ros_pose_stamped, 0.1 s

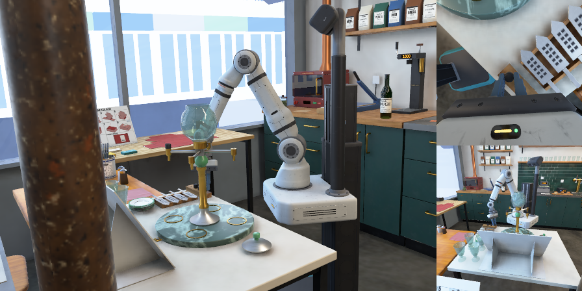R 430 -72 42, 5 26 -97, 98 -18 0, 19. Base. Camera 496 1560 557, -8 -98 -20, -99 9 -5
pose: {position: {x: 0.4299, y: -0.0718, z: 0.0420}, orientation: {x: -0.762, y: -0.634, z: -0.101, w: 0.085}}
gripper: {position: 0.0190}
base: {forward: 0.0000, left: 0.0000, turn_left: 0.000}

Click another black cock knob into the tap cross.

pose: {position: {x: 0.4321, y: -0.0690, z: 0.0698}, orientation: {x: -0.775, y: -0.618, z: -0.102, w: 0.083}}
gripper: {position: 0.0001}
base: {forward: 0.0001, left: 0.0000, turn_left: 0.000}
